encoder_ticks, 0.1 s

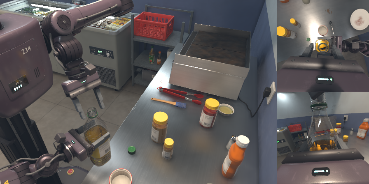R joints 68 54 -124 121 34 10 -127, 384 35 1107, 33 94 0, 94 -33 0, 78. L joints 115 28 -85 132 -84 3 173, 380 20 1217, 37 -16 -91, -40 -92 0, 64. Torso joints 863. Camera 725 -379 1693, -32 72 -62, 91 41 1
2823,2661,639,3430,2437,2166,605,78,3354,2366,1077,3551,1094,2082,4019,64,863

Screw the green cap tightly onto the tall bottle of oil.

2823,2661,639,3433,2437,2166,603,73,3378,2375,1091,3556,1089,2115,4022,64,864
